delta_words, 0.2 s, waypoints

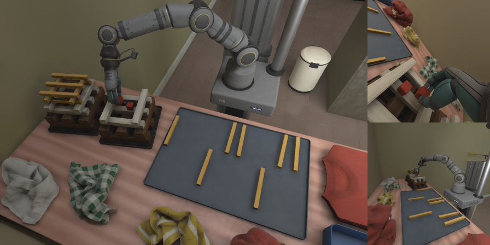R -264 619 587, 0 100 -1, -13 -1 -99, 19, tips 13 23 104, 18 55 105, 4 54 105. Base. Camera 790, -3 80 60, 100 3 0

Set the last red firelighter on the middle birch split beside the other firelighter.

R left 2 down 16 away 2 tipaway 0 close 15t501516495i500491497m500494498 B501500500
